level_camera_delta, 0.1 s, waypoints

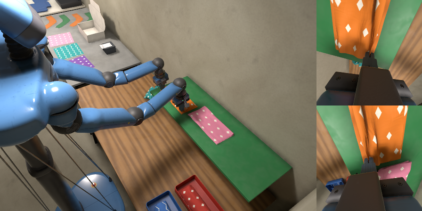R 169 1024 973, 15 98 10, 84 -18 52, 3. L 50 1024 1164, 16 98 9, -84 18 -52, 2. Base. Camera 1348, 1 72 70, 100 -2 0

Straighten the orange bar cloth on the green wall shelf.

R491499494500500500532 L491499494500500501532 B500500500
